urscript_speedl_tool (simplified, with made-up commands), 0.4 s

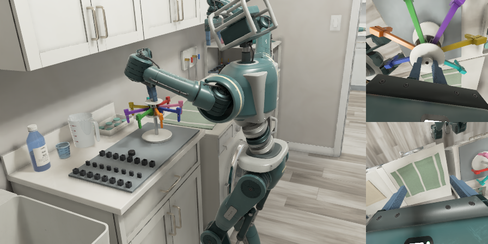R 150 261 1777, 0 100 0, -53 0 -85, 110. L -168 463 1471, 11 99 7, -53 0 85, 26. Base. Camera 680, -2 37 93, 100 6 0

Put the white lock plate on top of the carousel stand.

right: speedl(in_tool([0.000, 0.000, 0.000, 0.00, 0.00, 0.00]), a=5)
right: rq_move(0)
left: speedl(in_tool([0.002, 0.000, 0.011, 0.00, 0.00, 0.00]), a=5)
left: rq_move(255)
set_base([0.000, 0.000, 0.000])
